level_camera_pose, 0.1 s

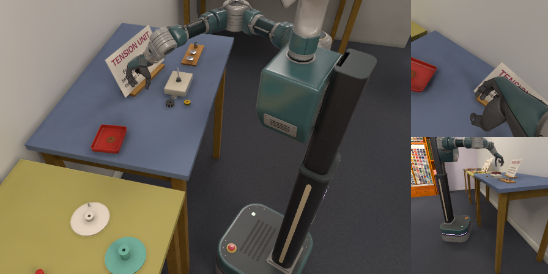R -231 805 1044, 0 100 -1, -91 0 41, 38, tips 15 20 124, 24 74 126, 6 73 125, -10 41 65, -21 39 59. Base. Camera 1798, 1 72 69, 100 -1 0
R442701511500600499409500541038t500500500i500500500m500500500r500500500l500500500 B500500500

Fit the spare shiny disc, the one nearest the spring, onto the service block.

R449700524500600499409501543039r500499501
